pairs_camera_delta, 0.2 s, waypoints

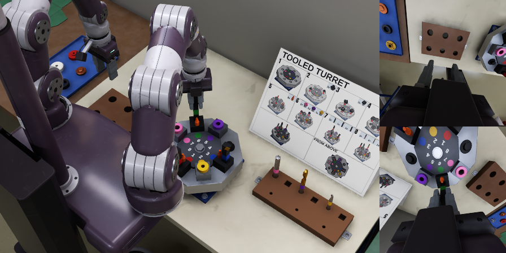R 18 -69 1555, 4 64 77, -99 10 -3, 16. L -253 -169 1579, 4 64 77, 77 47 -43, 45. Base. Camera 1362, -4 -63 -77

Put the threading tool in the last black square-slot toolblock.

R: position x=+1 y=+3 z=+3 rotation rx=-0.1 ry=-0.1 rz=-0.2 grip=-9 | L: position x=+1 y=+0 z=+0 rotation rx=+0.0 ry=+0.5 rz=+0.0
